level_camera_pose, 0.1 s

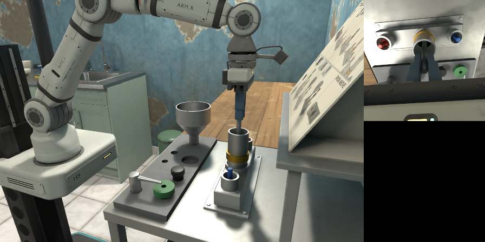R 141 208 594, 0 100 0, -38 -1 -92, 11. Camera 417, -1 35 94, 100 4 0
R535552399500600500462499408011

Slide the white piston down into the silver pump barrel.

R535556399500600500462499408000
